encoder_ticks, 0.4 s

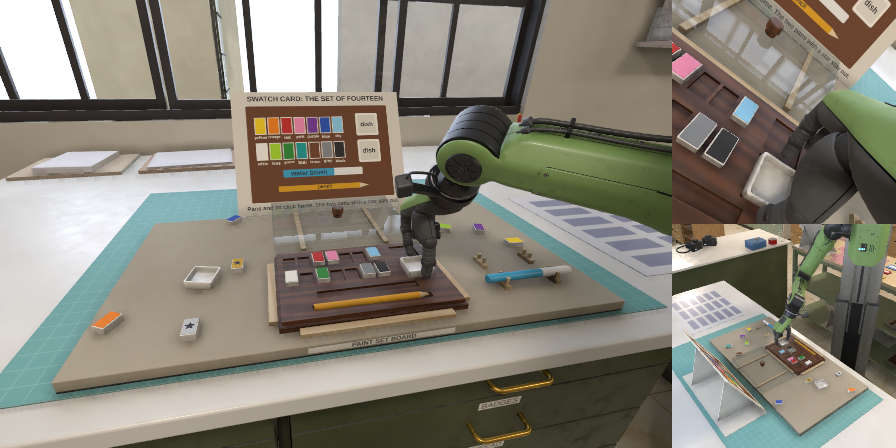R joints -12 28 109 -75 49, 394 -357 54, -9 -2 -100, 78 -63 -6, 33, tips 16 13 125, 15 79 125, 6 44 69, -10 40 63. Torso joints 884. Camera 199 77 337, 58 -68 -44, -76 -65 1
1913,2368,3286,1195,2603,33,16,13,125,15,79,125,6,44,69,-10,40,63,884

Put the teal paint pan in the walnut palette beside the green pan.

1916,2381,3327,1149,2605,33,15,14,125,15,78,125,6,44,74,-10,40,66,884
